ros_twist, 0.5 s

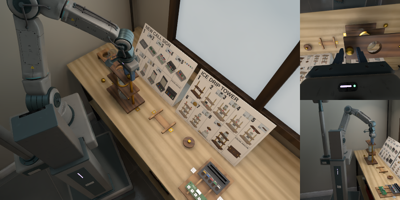R 59 -392 277, 1 -1 -100, 97 25 0, 40. Base. Camera -584 -202 1095, 49 -23 -84, -43 -90 -1

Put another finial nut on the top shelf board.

twist: {linear: {x: 0.038, y: 0.018, z: 0.070}, angular: {x: 0.02, y: 0.01, z: 0.09}}
gripper: {position: 0.040}
cmd_vel: {linear: {x: 0.000, y: 0.000}, angular: {z: 0.000}}
